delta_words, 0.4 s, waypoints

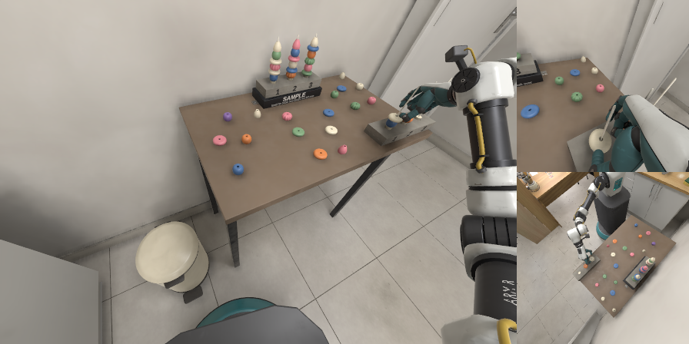R 455 317 502, -38 91 18, 42 0 91, 31, tips 16 15 107, 16 79 108, 6 44 74, -10 40 65, -21 39 59. Base. Head -14 37. Camera 409, 5 79 62, 100 -6 0

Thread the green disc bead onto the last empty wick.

R up 96 near 26 tipnear 1 cw 2 tipright 1 open 1t500500500i500501499m500500500r500500500l500500501 B500500500
